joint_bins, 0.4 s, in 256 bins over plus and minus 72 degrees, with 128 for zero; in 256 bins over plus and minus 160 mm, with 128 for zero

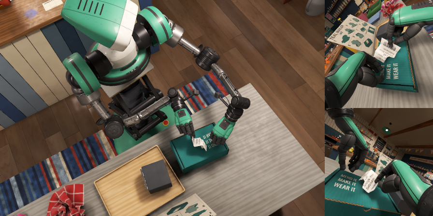R joints 43 5 -75 98 133 101 -94, 503 50 990, 73 -17 -67, 60 -32 73, 0, tips 7 45 121, 18 45 123, 6 45 63, -10 43 56, -22 42 51. L joints 57 28 -32 73 81 -87 -53, 568 133 980, -1 -11 -99, -20 97 -10, 13, tips 15 -33 125, 21 -61 125, 4 -60 125, -12 -61 122, -27 -63 109. Torso joints 291. Base. Camera 926 -293 2395, -40 20 -89, 60 79 -9

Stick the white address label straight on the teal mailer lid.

134 130 120 128 115 130 130 0 128 124 130 127 132 130 128 127 131 128 127 130 129 127 130 128 128 128 128 128 128 128 35 128 128 128 128 128 128 128 128 128 128 128 128 128 128 128 128 128 128 128
